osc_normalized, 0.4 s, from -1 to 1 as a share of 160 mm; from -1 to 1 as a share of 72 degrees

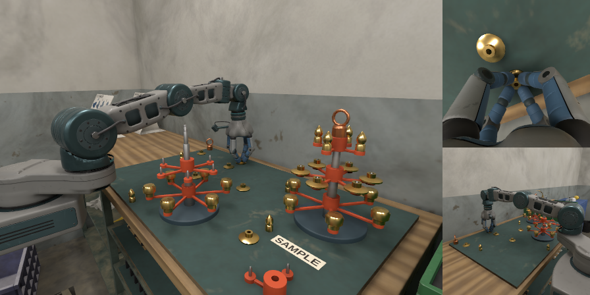R 743 -55 37, 6 -3 -100, 97 25 5, 16, tips 0 -17 158, 17 0 157, 0 17 158, -17 0 157. Base. Camera 87 -739 339, 61 75 -26, 78 -63 -1

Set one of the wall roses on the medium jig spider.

[0.012, -0.009, 0.141, 0.006, 0.013, -0.021, 0.82, 0.000, 0.000, 0.000, 0.000, 0.000, 0.000, 0.000, 0.000, 0.000, 0.000, 0.000, 0.000, 0.000, 0.000, 0.000]
